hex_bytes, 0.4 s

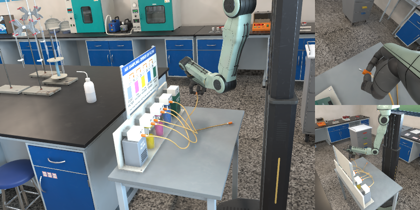R 193 749 1870, -24 95 19, 97 21 13, 0, tips 22 42 128, 25 68 131, 8 54 76, -14 51 67. Base. Camera 895, -3 39 92, 100 9 0

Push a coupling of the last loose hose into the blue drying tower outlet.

74B63357294973349EFF0800800800800800800800800800800800800800800800
